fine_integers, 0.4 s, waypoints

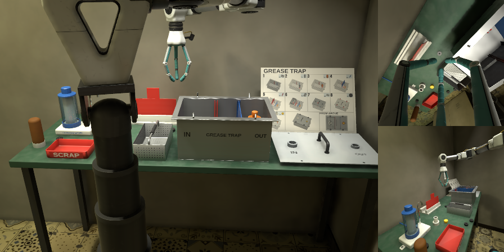R 578 -285 249, -2 1 -100, -99 12 2, 26, tips 0 -19 199, 17 9 200, -17 10 200. Base. Camera -801 -38 610, 90 -19 -39, -22 -98 -1
57844,-28450,24854,20736,-23432,-296,2556,0,-1928,19935,1660,945,19975,-1664,951,19969,0,0,0

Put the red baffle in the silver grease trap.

68854,-19339,23749,18750,-25212,58,2571,0,-1961,19962,1643,927,19969,-1639,928,19963,0,-4,-1
